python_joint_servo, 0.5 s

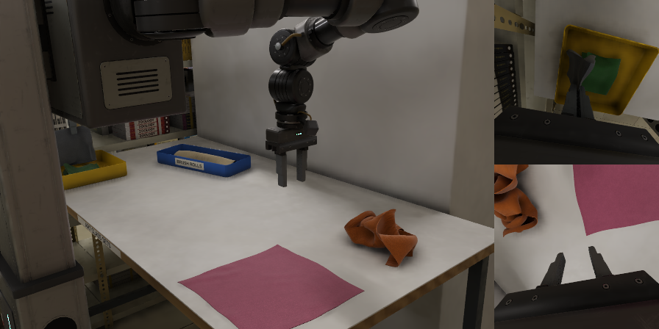R joints 91 16 -114 116 -68 -9 98, 418 -125 162, 0 0 -100, -100 2 0, 45. L joints 77 86 -110 50 -63 18 -122, 247 829 152, -1 3 -100, -1 -100 -3, 3. Torso joints 858. Base. Camera -288 -893 514, 58 76 -29, 79 -61 -4
right.servo_j([1.590, 0.285, -1.987, 2.017, -1.188, -0.152, 1.719])
right.gripper.move(0.045)
left.servo_j([1.352, 1.508, -1.928, 0.871, -1.091, 0.317, -2.133])
left.gripper.move(0.003)
torso.move(0.858)
base.move(0.000, 0.000, 0.000)

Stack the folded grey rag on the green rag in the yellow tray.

right.servo_j([1.590, 0.285, -1.987, 2.016, -1.188, -0.151, 1.717])
left.servo_j([1.289, 1.583, -1.934, 1.175, -0.929, 0.131, -1.914])
left.gripper.move(0.000)
